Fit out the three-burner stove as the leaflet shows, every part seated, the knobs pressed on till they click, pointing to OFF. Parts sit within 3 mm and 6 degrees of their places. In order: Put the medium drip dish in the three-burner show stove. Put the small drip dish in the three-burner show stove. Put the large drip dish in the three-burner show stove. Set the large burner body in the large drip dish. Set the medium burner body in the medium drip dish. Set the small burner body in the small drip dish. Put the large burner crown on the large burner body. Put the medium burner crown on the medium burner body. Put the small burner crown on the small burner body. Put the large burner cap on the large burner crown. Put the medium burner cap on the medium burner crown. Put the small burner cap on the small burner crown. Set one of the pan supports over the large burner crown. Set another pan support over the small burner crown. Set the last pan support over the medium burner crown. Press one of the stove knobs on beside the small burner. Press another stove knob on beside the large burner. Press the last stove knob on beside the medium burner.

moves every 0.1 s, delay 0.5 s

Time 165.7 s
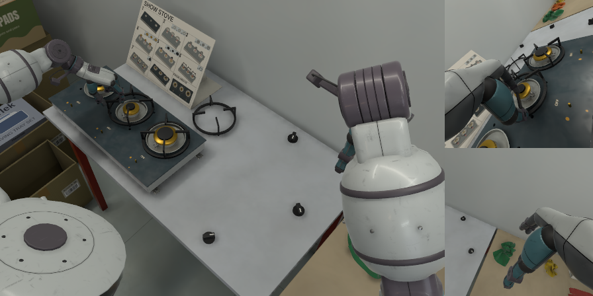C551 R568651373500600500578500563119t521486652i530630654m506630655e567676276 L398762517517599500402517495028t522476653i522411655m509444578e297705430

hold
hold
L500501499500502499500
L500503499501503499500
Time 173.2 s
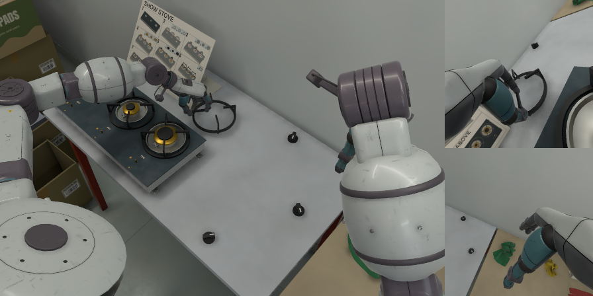C551 R568651373500600500578500563119t521486652i530630654m506630655e567676276 L477777521515599504403516480027t521476653i522410655m509446580e346712461

hold
L501498500
hold
hold
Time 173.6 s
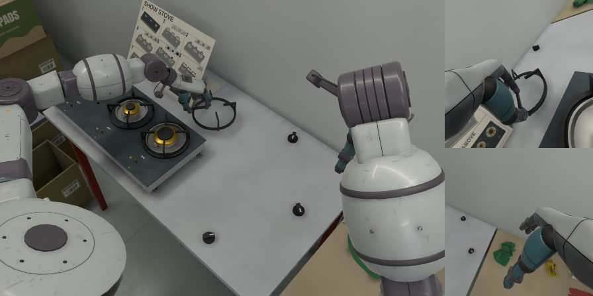C551 R568651373500600500578500563119t521486652i530630654m506630655e567676276 L477775521515599504403516480028t521476653i522410655m509445579e346712461

hold
L500491499e499494500
L499480499
L496463500501499498500
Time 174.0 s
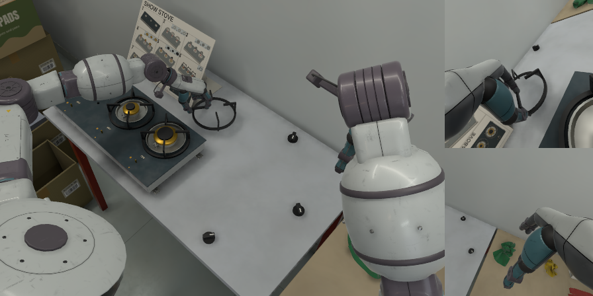C551 R568651373500600500578500563119t521486652i530630654m506630655e567676276 L477774521515599504403516480028t521475653i522410655m509445579e346712461

L491452501501497499500
L482444502500493499500
L474442503500489499500
L464448504500485499500
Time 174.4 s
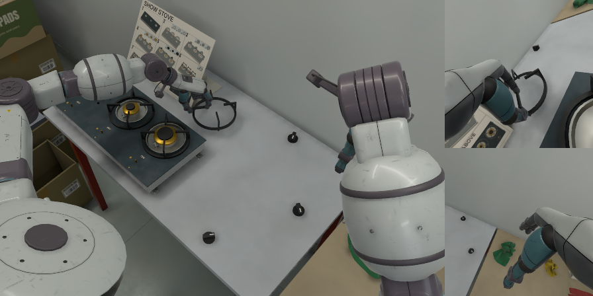C551 R568651373500600500578500563119t521486652i530630654m506630655e567676276 L477773521515599503403516480028t521475653i522410655m509445579e346710461

L456454505500482499500
L449463507500479500500
L444470508500478500500
L441478508500476500500
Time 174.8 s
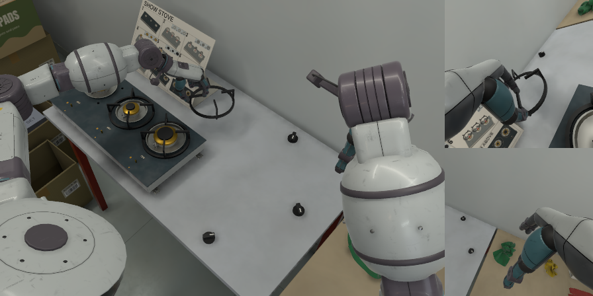C551 R568651373500600500578500563119t521486652i530630654m506630655e567676276 L472753522516599505405516473027t521475653i522410655m509445579e338706458

L439485508500475500500
L438491508500474500500
L438496508500474500500
Re500499500 L438502508500474500500e470506475
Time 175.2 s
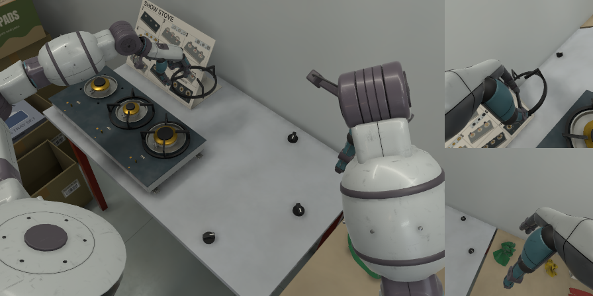C551 R568651373500600500578500563119t521486652i530630654m506630655e567676276 L454736524514599509416517449027t521475653i522410655m509445579e324704451

L438506508501475500500
L439511508501475500500
L440516508500475501500
L442522508500476501500
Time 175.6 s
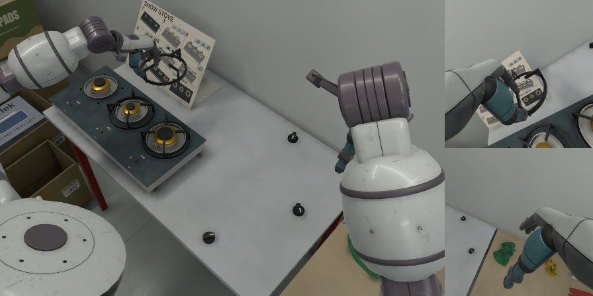C551 R568651373500600500578500563119t521486652i530630654m506630655e567676276 L428731528511599512439516422027t521475653i522410655m509445579e309704441

L446529508500477501500e484504483
L455538507501481501500e488504486
L467544505501486501500e491504490
L482542502501493501500
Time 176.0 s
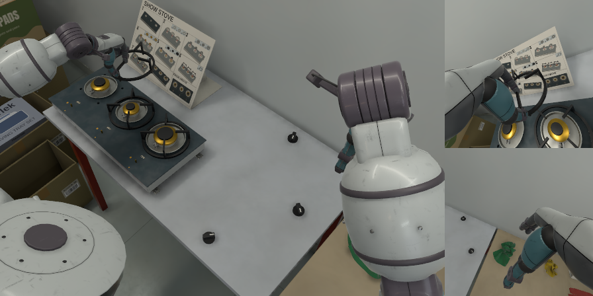C551 R568651373500600500578500563119t521486652i530630654m506630655e567676276 L403734531507599515471516406027t521475653i522410655m509445579e298706431

L494535501
L500526500
L501519499
L501509499
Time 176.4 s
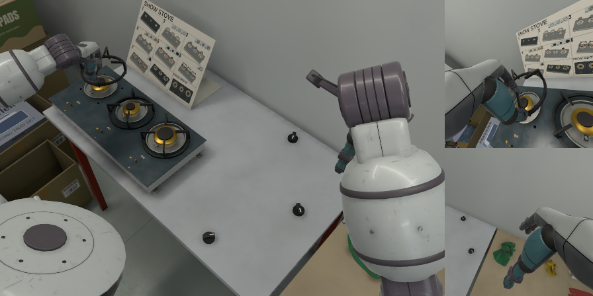C551 R568651373500600500578500563119t521486652i530630654m506630655e567676276 L382747534502599516500516401027t521475653i522410655m509445579e292708424

L500503499
hold
hold
L499500499
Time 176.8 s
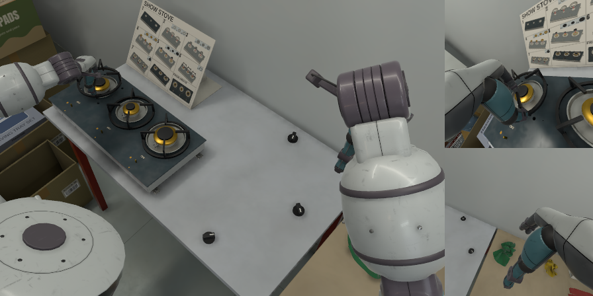C551 R568651373500600500578500563119t521486652i530630654m506630655e568676275 L379761535501599516504516401027t521475653i522410655m509445579e292707424

L498502499502501500500
L498504500
L499504500
L500504500
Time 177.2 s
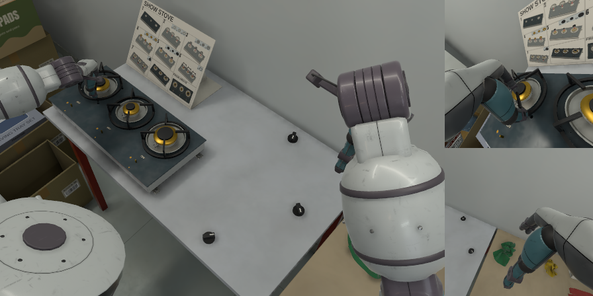C551 R568651373500600500578500563119t521486652i530630654m506630655e567676275 L379763535500599516504516401027t521475653i522410655m509445579e292707424

L501504500
hold
hold
hold
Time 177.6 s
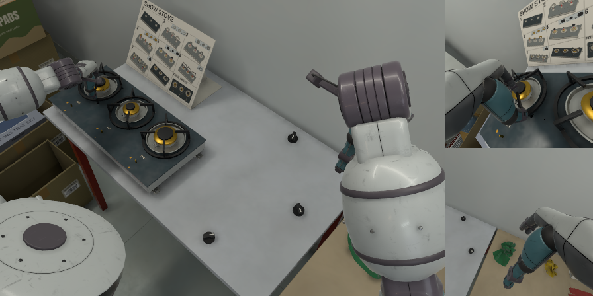C551 R568651373500600500578500563119t521486652i530630654m506630655e567676275 L378764535501599517503517401027t521475653i522410655m509445579e292707423

L500500499t501479496i503522495m500499500
Lt500493499i501508499
L500500499500500500500t500501500i500499500m500501500
L500498500m500501500
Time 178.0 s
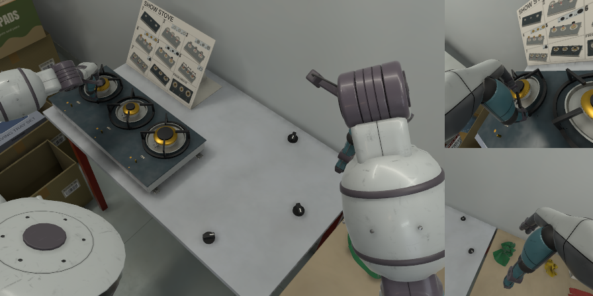C551 R568651373500600500578500563119t521486652i530630654m506630655e568676276 L379766535500599517503517401027t521475653i522410655m509445579e292707423

L500492500
L501484500t501500500i500499500
L506476499500501500500t500502500i499497500e501502501
L515471497500504500500t500506500i499494500m500500504e503504504
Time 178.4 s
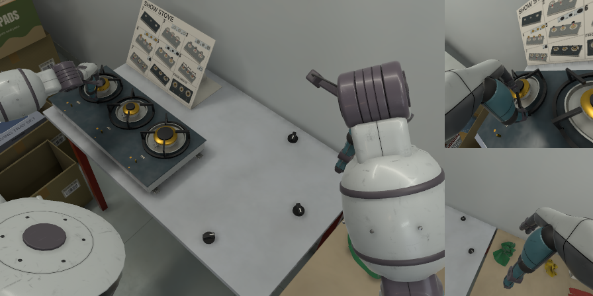C551 R568651373500600500578500563119t521486652i530630654m506630655e567676275 L378766535501599517503517401029t521476653i522409655m509444579e292707423

L534473494499509500500t500504500i500495500m500500507
L551479491499514500500m500499509
L561487489498517501500m500500508
L563490489498518501500m500500506
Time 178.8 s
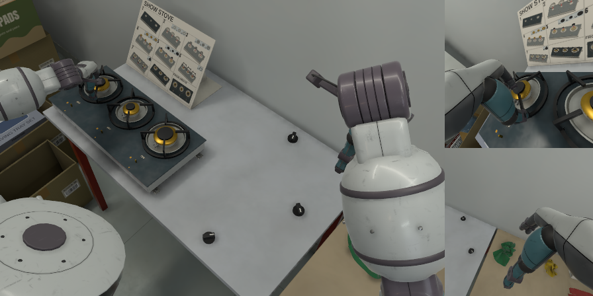C551 R568651373500600500578500563119t521486652i530630654m506630655e567676276 L379762535501599517503517402031t522478653i522408655m509445579e292707423

L564493489498518500500t500499500m500500504
L564494489499518500500
L564496489499518500500
L564497489498518500500m500500501
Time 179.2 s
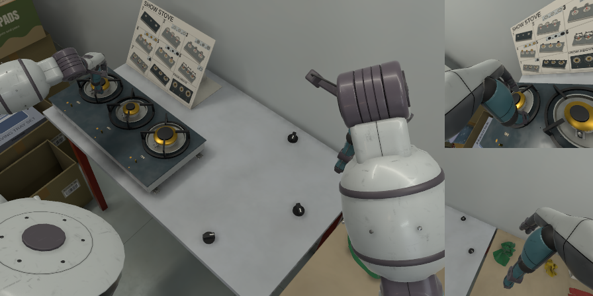C551 R568651373500600500578500563119t521486652i530630654m506630655e567676276 L394752532503599516488516402038t521482653i521402655m509445587e297707430

L565499488498519500500
L565500488499519500500
L565501489499518500500
L564502489499518500500e542497525
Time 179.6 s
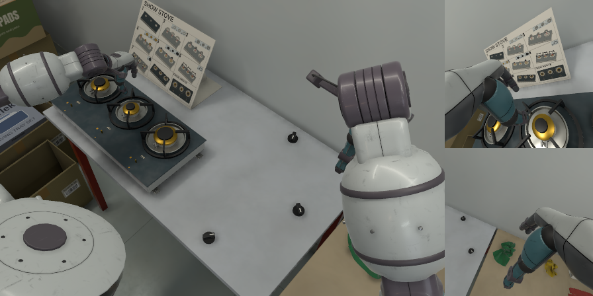C551 R568651373500600500578500563119t521486652i530630654m506630655e567676276 L421749527505599513463514408037t521482653i521402655m509445592e309705441

L564503489499518501500e544496523
L564503489499518501500e548496522
L565505488499518500500e550499520
L565505489499518500500e552499518
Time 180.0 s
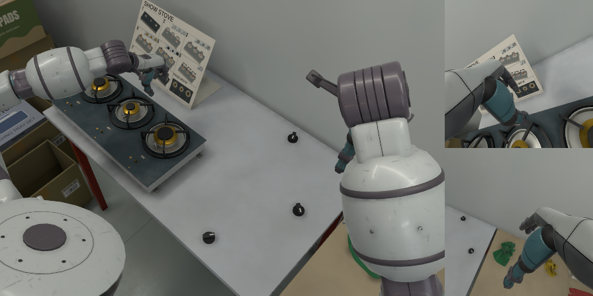C551 R568651373500600500578500563119t521486652i530630654m506630655e567676276 L448748522507599509440512421037t521481653i521402655m509445593e325705452

L564506489500518500500e554499516
L564508489500518501500
L564509489500518501500
L565509488500518501500
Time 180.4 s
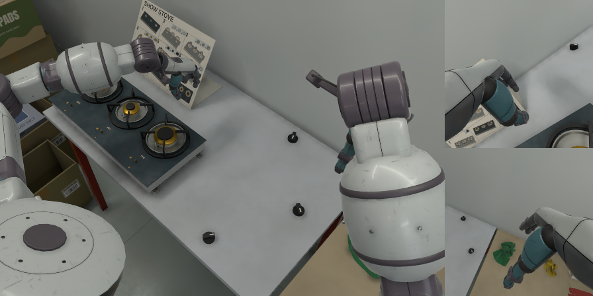C551 R568651373500600500578500563119t521486652i530630654m506630655e567676276 L474750517507600506422509439037t521481653i521402655m509445593e345703461

L564512488500517501500e562506504
L564512488500517500500e565507501
L563515489500517500500e567510497
L562517489500517501500e570513492
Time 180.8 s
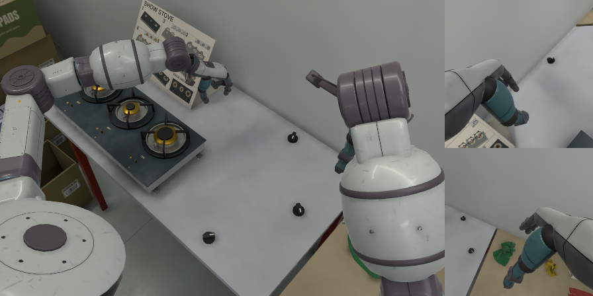C551 R568651373500600500578500563119t521486652i530630654m506630655e567676276 L501752513506600503408507461037t521481653i521402655m509445593e369704467

L562520489500517501500e575514487
L561523489501517501500
L556528490501515501500
L550530491501514501500
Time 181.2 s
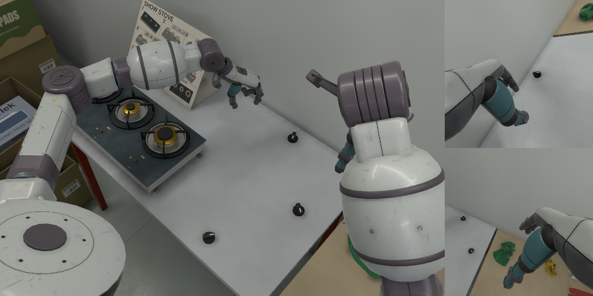C551 R568651373500600500578500563119t521486652i530630654m506630655e567676276 L528757508505600501401505485037t521481653i521402655m509445593e396707467

L539531493501511500500
L528531495501508500500
L515528498
L508522499501502500500
